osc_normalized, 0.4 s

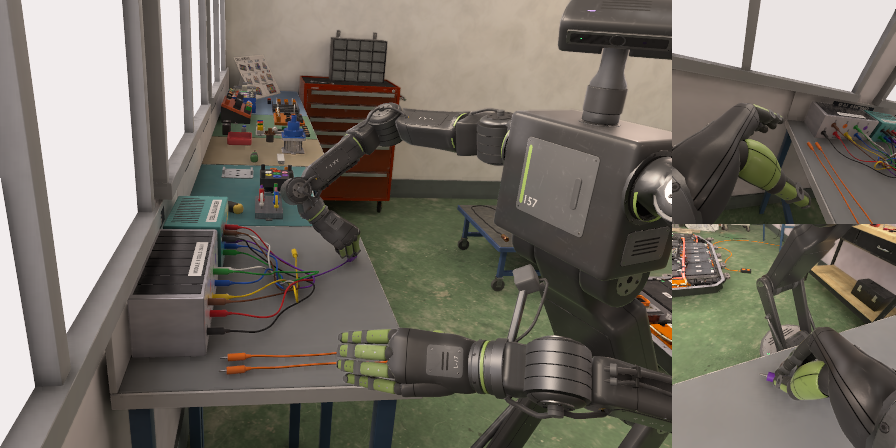R 253 -459 23, -40 -23 -89, -50 87 1, 0, tips 15 41 125, 17 51 126, 6 44 70, -10 40 62, -22 40 57. L 525 161 191, -2 -85 -53, -96 17 -23, 96, tips 15 12 123, 21 -106 124, 4 -106 125, -13 -107 122, -28 -104 102. Base. Camera 872 685 602, -42 -83 -36, -90 42 6

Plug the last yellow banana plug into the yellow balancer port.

[0.112, -0.003, 0.001, -0.009, -0.004, 0.302, 1.00, 0.000, 0.000, 0.000, 0.000, 0.000, 0.000, 0.000, 0.000, 0.000, 0.000, 0.002, -0.007, 0.004, 0.000, -0.007, 0.001, 0.004, -0.001, 0.000, 0.000, 0.000, -1.00, 0.000, 0.000, 0.000, 0.000, 0.000, 0.000, 0.000, 0.000, 0.000, 0.000, 0.000, 0.000, 0.000, 0.000, 0.000, 0.000, 0.000, 0.000]
